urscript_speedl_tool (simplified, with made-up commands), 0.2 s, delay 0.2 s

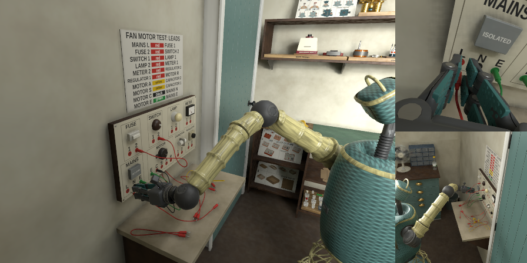R -219 539 780, -83 26 49, 51 0 86, 11. Base. Camera 1500, 1 34 94, 100 -2 0

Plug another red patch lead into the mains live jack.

speedl(in_tool([0.000, 0.000, 0.000, 0.00, 0.00, 0.00]), a=5)
rq_move(242)
set_base([0.000, 0.000, 0.00])
